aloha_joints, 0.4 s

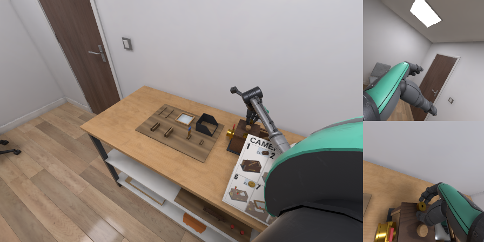R joints 15 37 17 73 -3 -82 61, 412 -649 145, -2 0 -100, 9 -100 0, 24, tips 15 27 124, 24 67 125, 6 64 125, -10 43 56, -22 41 51. L joints 21 43 54 115 82 -73 47, 381 459 682, 69 -71 -15, -69 -58 -44, 96, tips 15 12 123, 21 -106 124, 4 -106 125, -13 -107 122, -28 -104 102. Torso joints 420. Base. Head -30 41. Camera 75 -42 668, 65 -37 -66, -50 -87 0
[0.373, 0.759, 0.938, 2.010, 1.425, -1.282, 0.820, 1.00, 0.015, 0.012, 0.123, 0.021, -0.106, 0.124, 0.004, -0.106, 0.125, -0.013, -0.107, 0.122, -0.028, -0.104, 0.102, 0.266, 0.642, 0.288, 1.272, -0.059, -1.436, 1.056, 0.25, 0.015, 0.027, 0.124, 0.024, 0.067, 0.125, 0.006, 0.064, 0.125, -0.010, 0.043, 0.056, -0.022, 0.041, 0.051, 0.420, 0.000, 0.000, 0.000, -0.520, 0.717]

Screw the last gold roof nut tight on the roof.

[0.372, 0.756, 0.937, 2.011, 1.423, -1.281, 0.818, 1.00, 0.015, 0.012, 0.123, 0.021, -0.106, 0.124, 0.004, -0.106, 0.125, -0.013, -0.107, 0.122, -0.028, -0.104, 0.102, 0.001, 0.795, 0.406, 1.329, 0.590, -1.054, 0.215, 0.29, 0.015, 0.026, 0.124, 0.024, 0.068, 0.125, 0.006, 0.068, 0.125, -0.010, 0.041, 0.062, -0.021, 0.040, 0.056, 0.421, 0.000, 0.000, 0.000, -0.517, 0.715]
